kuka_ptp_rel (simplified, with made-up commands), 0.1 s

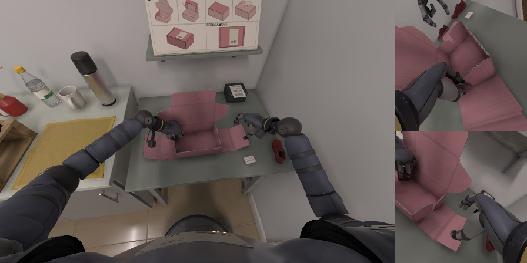R joints 6 30 -5 109 48 -61 -5, 525 -228 115, 14 25 -96, 91 34 23, 67, tips 15 6 125, 24 88 126, 6 88 125, -10 40 66, -21 39 60. L joints 41 30 -57 83 71 -56 -51, 542 85 36, 15 2 -99, -15 99 0, 0, tips 15 -37 124, 22 -49 124, 6 -51 125, -10 -43 55, -22 -42 50. Torso joints 770. Base. Head -3 54. Camera 121 -4 672, 59 -3 -81, -5 -100 0

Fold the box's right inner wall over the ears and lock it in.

R: PTP_REL {A1 -0.13, A2 0.79, A3 1.29, A4 -2.75, A5 2.30, A6 0.81, A7 -1.05}
R: GRIP(67.1)
